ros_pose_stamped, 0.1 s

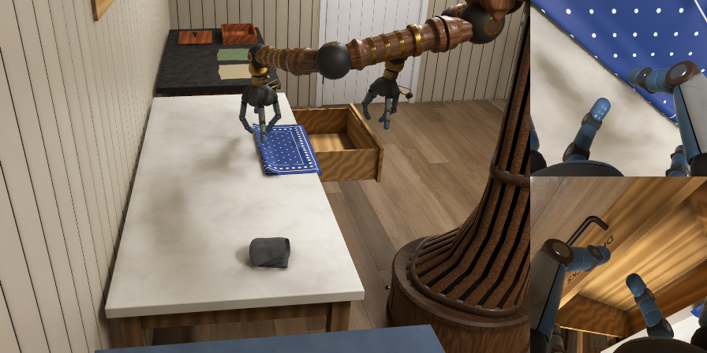R 500 -157 823, 20 14 -97, 79 56 25, 36, tips 0 -28 179, 145 0 158, 0 28 179, -145 0 158. L 798 315 884, 0 0 -100, -82 -58 0, 40, tips 0 30 179, 146 0 158, 0 -30 179, -143 0 160. Base. Camera -152 1955 1689, 43 -77 -47, -87 -49 0
right_pose: {position: {x: 0.5001, y: -0.1575, z: 0.8229}, orientation: {x: 0.457, y: 0.881, z: 0.111, w: 0.055}}
right_gripper: {position: 0.0359}
right_thumb: {thumb_x: 0.0000, thumb_y: -0.0276, thumb_z: 0.1788}
right_index: {index_x: 0.1453, index_y: 0.0000, index_z: 0.1579}
right_middle: {middle_x: 0.0001, middle_y: 0.0279, middle_z: 0.1790}
right_ring: {ring_x: -0.1454, ring_y: 0.0000, ring_z: 0.1579}
left_pose: {position: {x: 0.7982, y: 0.3154, z: 0.8836}, orientation: {x: 0.888, y: -0.460, z: -0.002, w: 0.000}}
left_gripper: {position: 0.0400}
left_thumb: {thumb_x: 0.0000, thumb_y: 0.0299, thumb_z: 0.1789}
left_index: {index_x: 0.1460, index_y: 0.0000, index_z: 0.1576}
left_middle: {middle_x: -0.0001, middle_y: -0.0297, middle_z: 0.1789}
left_ring: {ring_x: -0.1431, ring_y: 0.0000, ring_z: 0.1602}
base: {forward: 0.0000, left: 0.0000, turn_left: 0.000}

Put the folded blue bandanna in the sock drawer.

right_pose: {position: {x: 0.5141, y: -0.1055, z: 0.8284}, orientation: {x: 0.456, y: 0.878, z: 0.130, w: 0.066}}
right_thumb: {thumb_x: 0.0000, thumb_y: -0.0270, thumb_z: 0.1787}
right_index: {index_x: 0.1451, index_y: 0.0000, index_z: 0.1582}
right_middle: {middle_x: 0.0001, middle_y: 0.0278, middle_z: 0.1790}
right_ring: {ring_x: -0.1451, ring_y: 0.0000, ring_z: 0.1582}
left_pose: {position: {x: 0.7983, y: 0.3152, z: 0.8836}, orientation: {x: 0.888, y: -0.460, z: -0.002, w: 0.000}}
left_thumb: {thumb_x: 0.0000, thumb_y: 0.0300, thumb_z: 0.1789}
left_middle: {middle_x: -0.0001, middle_y: -0.0293, middle_z: 0.1789}
left_ring: {ring_x: -0.1472, ring_y: 0.0000, ring_z: 0.1561}
base: {forward: 0.0001, left: -0.0001, turn_left: 0.000}
